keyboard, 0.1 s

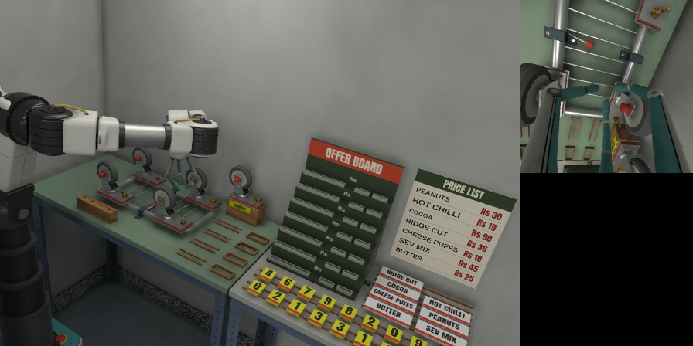R -206 866 1521, 7 99 13, 69 -14 71, 32, tips 0 -22 199, 19 11 200, -19 11 200. Base. Camera 981, 6 45 89, 99 -13 0

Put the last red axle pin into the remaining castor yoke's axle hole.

> a14 f9 e9 j1 x1
